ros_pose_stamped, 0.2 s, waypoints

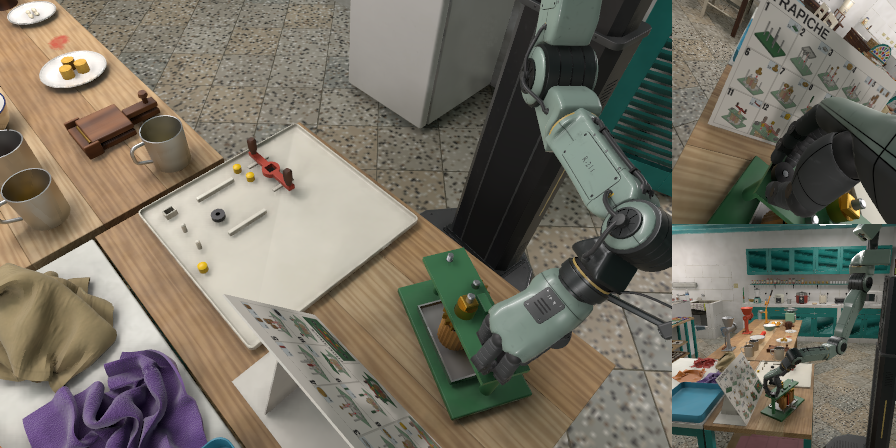R 521 427 149, 0 0 -100, 98 -22 0, 25, tips 20 32 149, 31 73 150, 9 80 150, -13 49 80. Base. Camera 885 490 823, -36 -50 -79, -81 58 0
pose: {position: {x: 0.5215, y: 0.4267, z: 0.1486}, orientation: {x: -0.782, y: -0.624, z: -0.001, w: 0.002}}
gripper: {position: 0.0254}
thumb: {thumb_x: 0.0196, thumb_y: 0.0321, thumb_z: 0.1485}
index: {index_x: 0.0311, index_y: 0.0728, index_z: 0.1502}
middle: {middle_x: 0.0085, middle_y: 0.0803, middle_z: 0.1501}
ring: {ring_x: -0.0134, ring_y: 0.0485, ring_z: 0.0797}
base: {forward: 0.0000, left: 0.0000, turn_left: 0.000}

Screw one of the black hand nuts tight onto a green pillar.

pose: {position: {x: 0.5213, y: 0.4266, z: 0.1487}, orientation: {x: -0.782, y: -0.624, z: -0.002, w: 0.002}}
gripper: {position: 0.0132}
thumb: {thumb_x: 0.0206, thumb_y: 0.0461, thumb_z: 0.1455}
index: {index_x: 0.0301, index_y: 0.0668, index_z: 0.1482}
middle: {middle_x: 0.0075, middle_y: 0.0733, middle_z: 0.1481}
ring: {ring_x: -0.0134, ring_y: 0.0485, ring_z: 0.0777}
